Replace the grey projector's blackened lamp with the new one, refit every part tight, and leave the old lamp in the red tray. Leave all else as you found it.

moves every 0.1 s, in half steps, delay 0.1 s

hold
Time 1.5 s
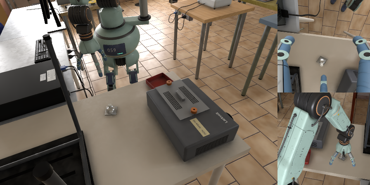C540 R436621449500600500600500497142t500418647i571541647m429541647e445491504

R500498500
hold
Re502508511
Re502516518
Re503520522
Re505518523
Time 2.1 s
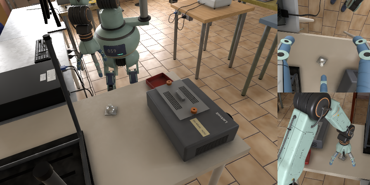C540 R436621449500600501600500497142t500418647i571541647m429541647e445493506

R501498498e504522525
Re504524525
Re504526525
Re504528525
Re504530525
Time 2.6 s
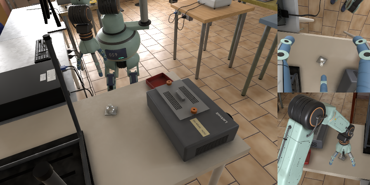C540 R436621449500600500600500497142t500418647i571541647m429541647e446499512

Re504530525
Re503530522
Re503530520
Re503528520
Re502528518
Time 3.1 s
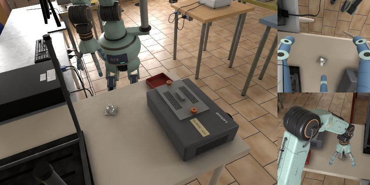C540 R436621449500600500600501497142t500418647i571541647m429541647e447507519

R500502500e502530518
Re503528516
Re502524513
Re501520509
Re502516507
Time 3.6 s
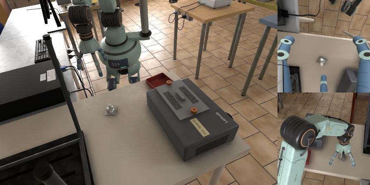C540 R436621449499600500600501497142t500418647i571541647m429541647e448515524

R500502500
Re501508503
hold
hold
hold
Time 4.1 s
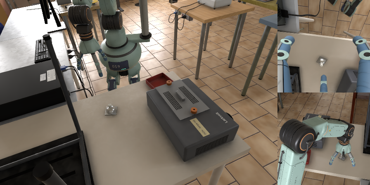C540 R436621449499600500600501497142t500418647i571541647m429541647e448518525

hold
hold
Rt500496498i504502498m496502498
Rt500487492i512507493m488507493
Rt500479486i519511487m480511487
Rt500477483i521512484m479512484
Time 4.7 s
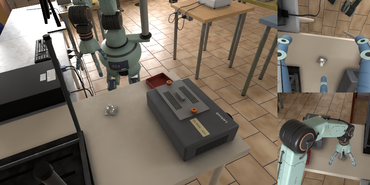C540 R436621449499600500600501497142t500411642i577544643m423544643e448517525

Rt500484487m485509487
Ri509505492
hold
hold
R500502500t500505504i496498503m505497503
R500504500t500512510i489494508m512493509
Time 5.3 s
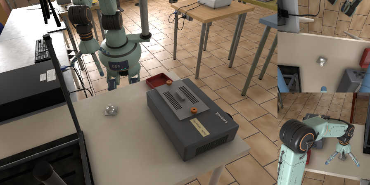C540 R436621449499600500600501497142t500391627i595555629m405555629e448518525

hold
Rt500513510i490494507m511494508
Rt500512509i492495506m509495507
Rt500512508i488493509m511494508
Rt500511506i489494508m510494507
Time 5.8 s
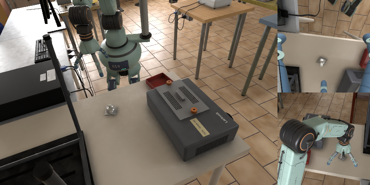C540 R436621449499600500600501497142t500407640i583548638m419547639e448518525

Rt500510504i489494506m510494505
Rt500508502i489494503m510494503
Rt500506501i490494502m509495502
Rt500504500i489493500m511493500
Rt500504500i490494500m510494500
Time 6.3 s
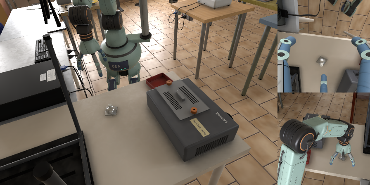C540 R436621449499600500600501497138t500422647i566538647m434538647e448518525

Rt500508500i490494500m509495500
Rt500510500i490494500m510495500
Rt500509500i490494500m510494500
Rt500508500i490494500m509494500
Rt500508500i490494500m510494500
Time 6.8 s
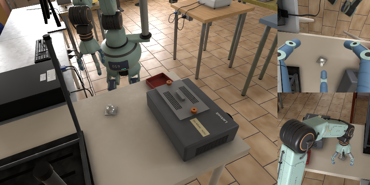C540 R436621449499600500600501497107t500433647i551529647m449530647e448518525

Rt500508500i490494500m510494500
Rt500509500i490494500m510494500
Rt500509500i489494500m510494500 B500501501
Rt500510500i489494500m511494500 B500504504
Rt500509500i489494500m511494500 B501508507
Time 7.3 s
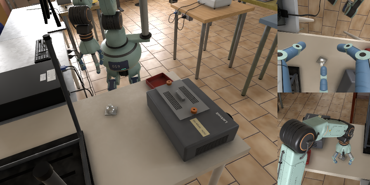C540 R436621449500600500600500497077t500446647i537521647m462521647e448518525

Rt500511500i489494500m511494500 B501512510
Rt500512500i489494500m511494500 B502515513
Rt500512500i495497500m505497500 B502517516
Rt500513500i495497500m505497500 B502520518
Rt500513500i498499500 B502523521
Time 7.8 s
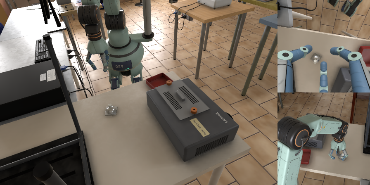C540 R447621447499600500600501501044t500462647i522513647m477513647e456518524

Rt500504499i494497498m506496498 B502526524
Rt500517493i478487488m523487488 B502528526
Rt500506498i494497498m506497498 B502530527
Rt500518493i483490490m517490490 B503532529
Rt500496504i512507506m488507506 B503534531
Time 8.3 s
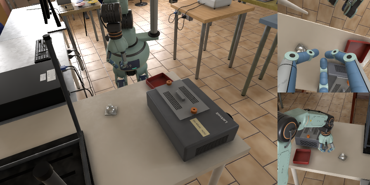C540 R472621446499600500599501510008t500481643i508504641m492504641e473518523

Rt500495503i512507505 B503536532
B503536533
B503538534
B503538535
Rm499501500 B503539535
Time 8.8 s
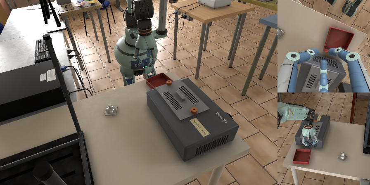C540 R504621448499600500597501523028t500478646i519511646m481511647e496518525

B502538535
B502538535
B503538534
B503537533
B503536533
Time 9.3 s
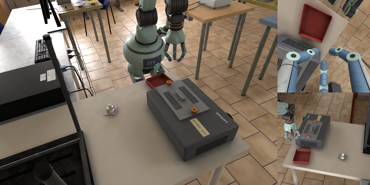C540 R539621455499600500593501536030t500477646i520512646m480512647e521518530

B503534531
B503533530
B502531528
B502529526
B502526524
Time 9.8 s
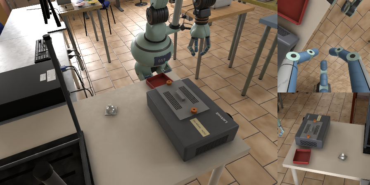C540 R569621465499600500589501546030t500477646i520512646m480512647e541518537

B502523521
B502521519
B502518516
B502515513
B501512511
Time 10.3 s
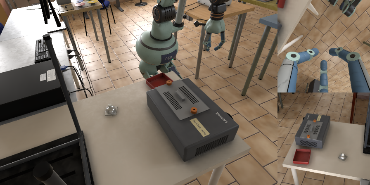C540 R588621473499600500585501553030t500477646i520512646m480512647e555518543

B501509508
B501505505
hold
B502502497
B506505490
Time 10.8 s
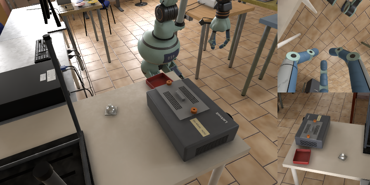C540 R594621476499600500583501556030t500477646i520512646m480512647e559518545

B511508482
B517511475
B522514468
B526516462
B530518456
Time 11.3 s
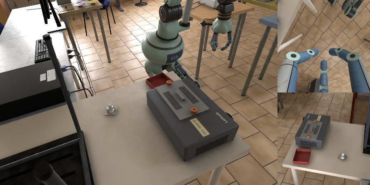C540 R594621470500600500587500549030t500477646i520512646m480512647e565518541

B534521450
B538523444
B541525439
B544526434
B547528430
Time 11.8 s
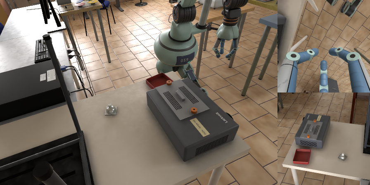C540 R594621451500600500595500531030t500477646i520512646m480512647e580518527

B551529426
B552530423
B553531421
B555532419
B557532418
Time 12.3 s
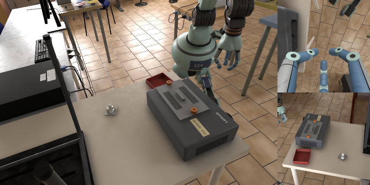C540 R587621426500600500600500502030t500477646i520512646m480512647e595518503

B557532418
B556532418
B555532418
B554531420
B554531422
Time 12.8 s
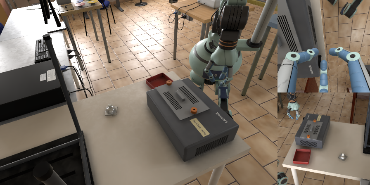C540 R572621402500600501596500471030t500477646i520512646m480512647e603518473

B552530425
B549528428
B546527432
B543526436
B539524441
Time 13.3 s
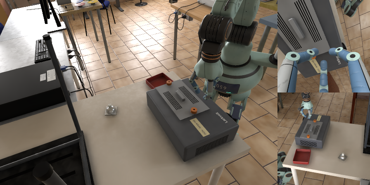C540 R553621387500600501585500447030t500477646i520512646m480512647e601518444

B535522447
B532519453
B528517459
B523515465
B518512472
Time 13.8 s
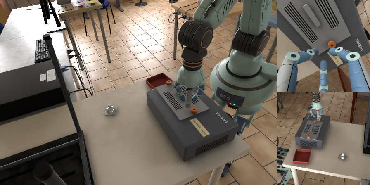C540 R535621377500600501571500430030t500477646i520512646m480512647e595518425

B514509479
R499500502 B510506485
B505503492
hold
hold
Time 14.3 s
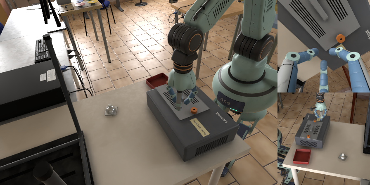C540 R528622375500600501565501424030t500477646i520512646m480512647e592518419

hold
hold
R500488500500504500500
R502474501500516500500
R506474500500550500500
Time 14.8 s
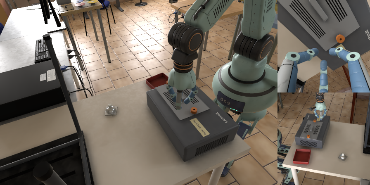C540 R528620376500600501565501424030t500477646i520512646m480512647e593517419

R510482501500584500500
R512496502500602500500
R512506502501606498500
R513510500499608497500
R513512500498606499500
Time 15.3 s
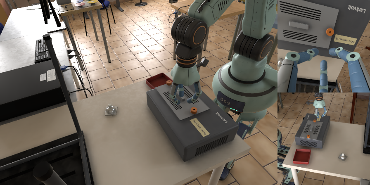C540 R531617376500600501494501400030t500477646i520512646m480512647e595516421

R512510502500606500500
R512510502500606500500
R512510502500608500500
R514510503501608498500
R514512503501606498500
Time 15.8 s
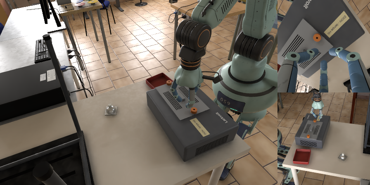C540 R534620376500600500412500452030t500477646i520512646m480512647e597516421

R512512502500606500500
R512510502500608500500
R512510502500606500500
R513510500500606500500
R513510500500608500500
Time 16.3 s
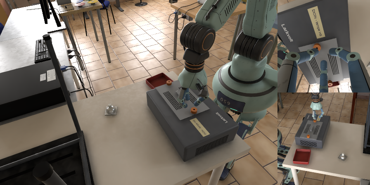C540 R538623377500600500413500550030t500477646i520512646m480512647e598515422

R512510502500606500500
R512510502498606499500
R512510502498606499500
R512510502501604498500
R510512501501584498500
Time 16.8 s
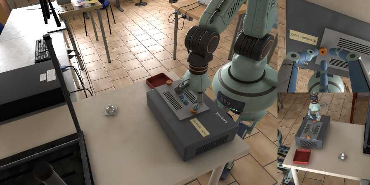C540 R541626378500600500497500600030t500477646i520512646m480512647e599515423

R508514501500560500500
R504508501500532500500
hold
hold
hold
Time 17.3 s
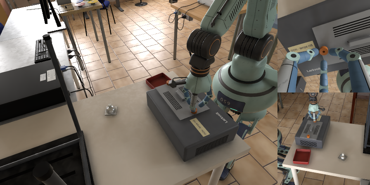C540 R543628378500600500544500590030t500477646i520512646m480512647e599515422

R500512500
R500524500t500504500i496498500m504497500
R500528500
R500526500t500504500i496498500m505497500
R500516500t500504500i496497500m505497500
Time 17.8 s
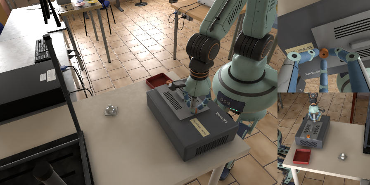C540 R543632378500600500543500590024t500480646i518510647m482510647e597516421

Rt500499500i496498500m501500500
R500500500500492500500t500501500i499499500m502499499
R500502500500480500500t500506497i493496496m509495495
R500502500500454500500t500512495i487493493m515492492
R500500500499426502500i487492493m515492492
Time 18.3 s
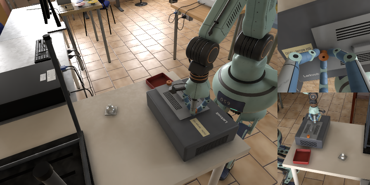C540 R543634378500600500539500592022t500480647i516509647m484509647e596516420

R500500500499404502500
R500498500500390500500t500511495i487491492m516493492
R498498499500384500500t500512494i485490491m518493491
R498500499499384502500t500514493i484489489m519492489
R500498500499384502500i483488489m520492489
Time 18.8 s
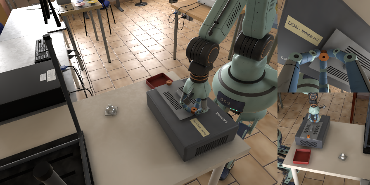C540 R543635378500600500449500586018t500482646i514509646m485507646e596516420

R498498499500384500500
R498498499500384500500
R500498500499382502500
R500498500499384502500
R500498500500384500500
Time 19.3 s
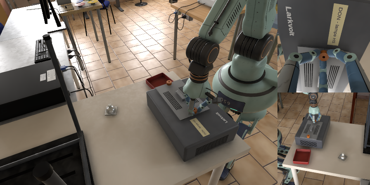C540 R543635378500600500400500493018t500483646i514509646m485507646e596516420

R500498500500384500500
R500498500499384502500m520493489
R500498500499384502500
R500498500502384501500
R500498500502382501500
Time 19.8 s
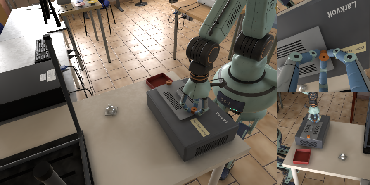C540 R543635378500600500462500408018t500483646i514509646m485507646e596516420

R500498500500384500500
R500498500500384500500i483487489m520494489
R500498500499384502500
R500498500499384502500
R499498502500386500500
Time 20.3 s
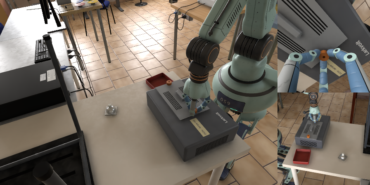C540 R543635378500600500566500425018t500483646i515509646m486508646e596516420

R499498502500390500500
R499498502500400500500
R499498502499420502500
R499498502499442502500
R499498502500470500500
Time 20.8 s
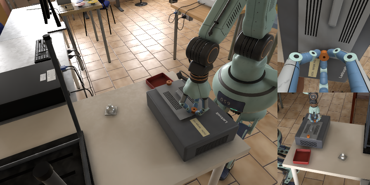C540 R543634378500600500599500511018t500483646i515509646m486508646e596516420

hold
hold
R499498502500506500500t500510496i487490492m515495493
R499498502500518500500t500503499i495496498m505498498
R499498502500542500500t500499500i501501500m499500500
